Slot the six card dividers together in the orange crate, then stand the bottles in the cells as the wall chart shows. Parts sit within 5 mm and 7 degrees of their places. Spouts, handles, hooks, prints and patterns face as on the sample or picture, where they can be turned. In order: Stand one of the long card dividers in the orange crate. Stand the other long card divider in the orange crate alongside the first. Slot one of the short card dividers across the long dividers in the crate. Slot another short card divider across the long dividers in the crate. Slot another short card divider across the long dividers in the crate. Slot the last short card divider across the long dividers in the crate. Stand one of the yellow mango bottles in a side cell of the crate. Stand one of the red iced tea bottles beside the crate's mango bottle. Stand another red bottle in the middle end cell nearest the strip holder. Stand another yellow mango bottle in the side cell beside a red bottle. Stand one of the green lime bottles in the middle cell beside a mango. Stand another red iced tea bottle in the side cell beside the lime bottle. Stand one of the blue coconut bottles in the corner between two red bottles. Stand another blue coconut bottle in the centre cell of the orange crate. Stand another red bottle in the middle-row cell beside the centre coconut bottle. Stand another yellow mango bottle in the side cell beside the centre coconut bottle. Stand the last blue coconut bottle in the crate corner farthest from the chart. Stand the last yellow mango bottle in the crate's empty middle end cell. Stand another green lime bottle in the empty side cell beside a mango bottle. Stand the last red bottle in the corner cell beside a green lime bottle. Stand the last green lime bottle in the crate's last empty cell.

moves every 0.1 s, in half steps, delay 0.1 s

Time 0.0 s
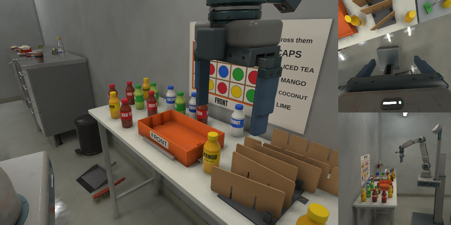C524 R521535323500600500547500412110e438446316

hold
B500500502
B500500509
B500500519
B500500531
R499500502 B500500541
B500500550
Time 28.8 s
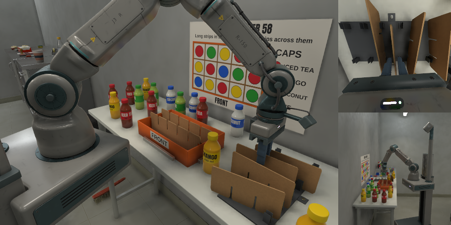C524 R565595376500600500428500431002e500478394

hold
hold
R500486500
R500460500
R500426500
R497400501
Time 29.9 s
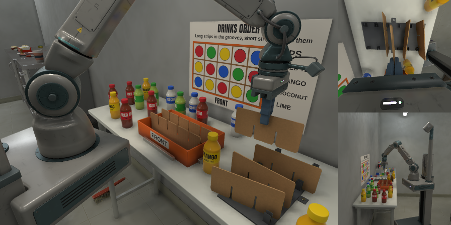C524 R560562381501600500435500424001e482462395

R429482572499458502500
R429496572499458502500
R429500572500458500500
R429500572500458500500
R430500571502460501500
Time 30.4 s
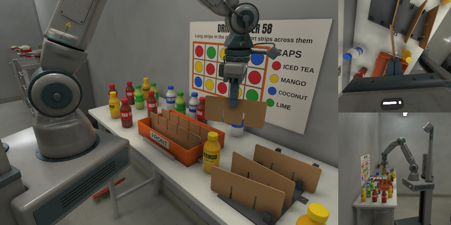C524 R542560399501600499466500406001e467454396

R429502572501460503500
R429500572500458500500
R429500572500458500500
R430500571500458500500
R432500571499458502500
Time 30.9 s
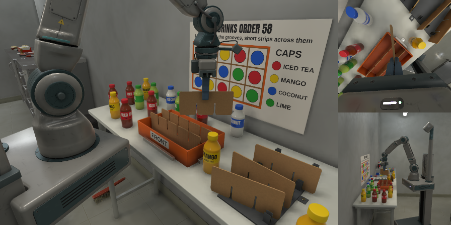C524 R524560417501600500501500400001e456449396

R431500573500458500500
R429500572502458501500
R430500571502458501500
R429500572499458502500
R429502572499460502500
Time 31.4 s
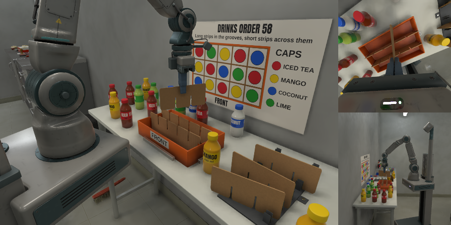C524 R507560435501600500537500407001e448447396

R429510572500460500500
R433526569500460500500
R446542557500466500500
R466550535500480500500
R486540514502492501500
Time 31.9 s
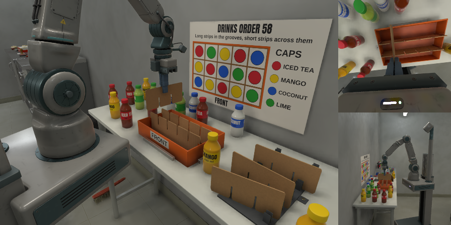C524 R492567450501600500562499422001e448449402

R497522503
hold
hold
R500498500
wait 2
R499516502500498500500
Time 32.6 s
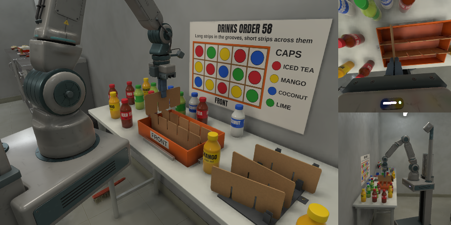C524 R492570450500600501563500422001e449449403

R501534504497498501500
R501548504497498501500
R501552503
R499552497
R501552498
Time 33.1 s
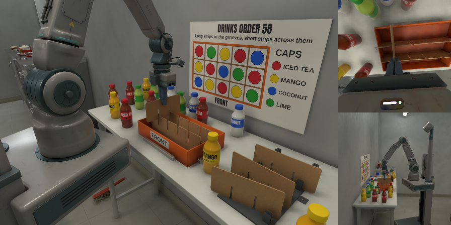C524 R492581450500600500564500423001e454453410

R500554500
R500554500
R500552500
R500546500
R500536500
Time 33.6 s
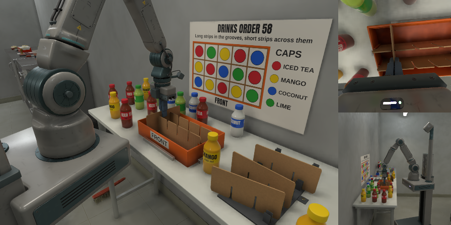C524 R492593450500600500564500423001e461459418

R500524500
R502516501
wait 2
R502508501
R502502501499500502523
hold
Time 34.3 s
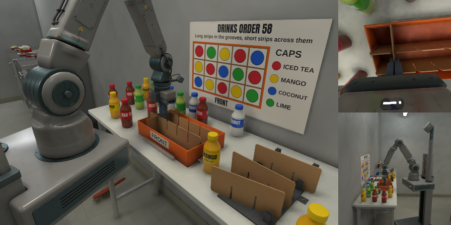C524 R492595450500600500564500423004e462459418

hold
hold
R498492499
R500474500
R500452500
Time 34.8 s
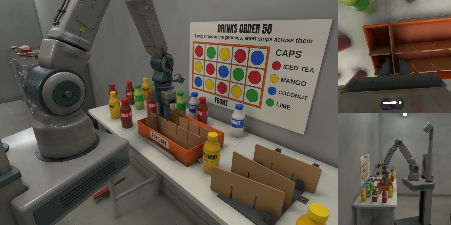C524 R492595450499600500564500423024e461459418

R503424492501502498500
R509406482500506500492
R521406459500516500500
R533420437500524500500
R542446417500532500500
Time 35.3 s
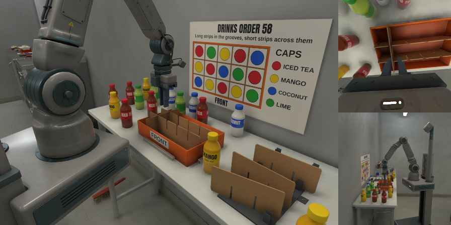C524 R495575445500600500558500419016e451450403

R548466407499536502500
R551486399497538501500
R553494400498538499500
R551502399500538500500
R553506400500538500500
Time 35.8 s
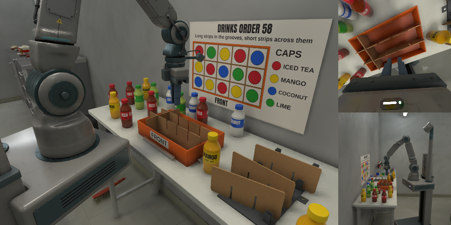C524 R507568422500600500531500405016e451448394

R553510398500538500500
R553508400498538499500
R552508397498538499500
R553508400498538499500
R553508398500538500500
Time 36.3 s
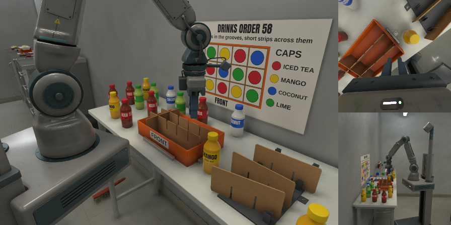C524 R520570396500600500498500400016e459450391

R553506400500538500500
R553508400500538500500
R553508400498538499500
R553510400498538499500
R551512399498538499500
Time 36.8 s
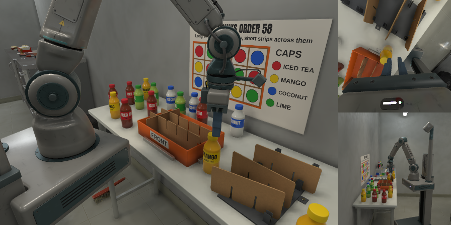C524 R534572371499600500466500406016e472455387

R548528407500536500500
R544544420501530498500
R530552447501520498500
R514548473498510499500
R503530492
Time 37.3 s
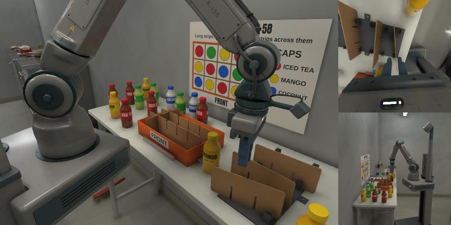C524 R544581352499600500443500418016e487464382

hold
R500500500501500498500
hold
hold
R500518500
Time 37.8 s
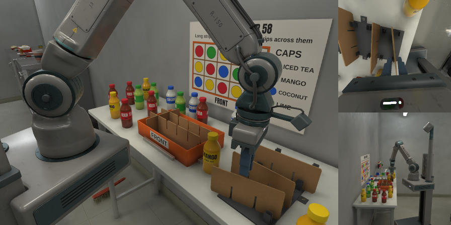C524 R544584352500600500443500418016e487464382

R500536500
R500546500
R499542502
R500534500
R500526500
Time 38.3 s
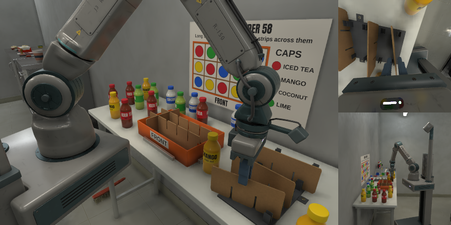C524 R544593352500600500443500418016e493469381

hold
hold
hold
R500500500500500500484
hold
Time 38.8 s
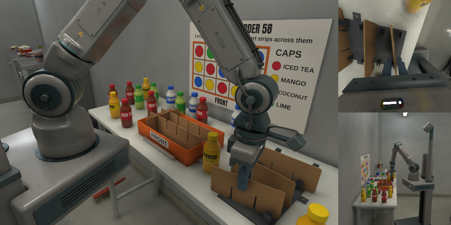C524 R544595352500600500443500418016e494469381

hold
hold
R500486500
R498464499
R498432499
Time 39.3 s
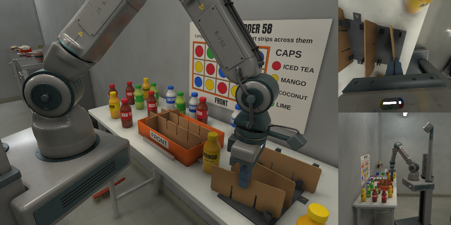C524 R544594352500600500443500418001e493469381

R497406501
R497388508500498500500
R491386518500492500500
R483396536500484500500
R471412558500474500500
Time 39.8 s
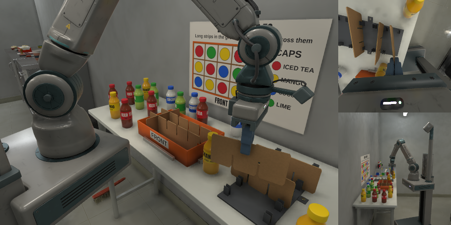C524 R542567355501600500447500415001e476456384

R461434579499466502500
R455454590499462502500
R454474594499460502500
R456486595502460501500
R456496595502460501500
